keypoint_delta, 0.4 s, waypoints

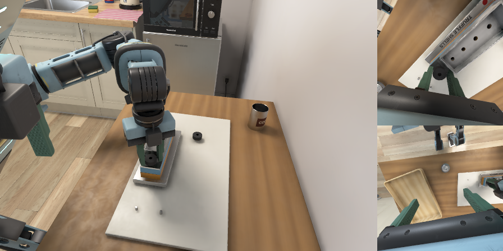R -169 210 163, 0 100 0, 0 0 100, 110. L -73 440 442, 0 100 0, 92 0 40, 35. Base. Camera 529, 3 60 80, 100 -5 0

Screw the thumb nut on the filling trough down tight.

R500500500 L500500500493501476508501522 B500500500
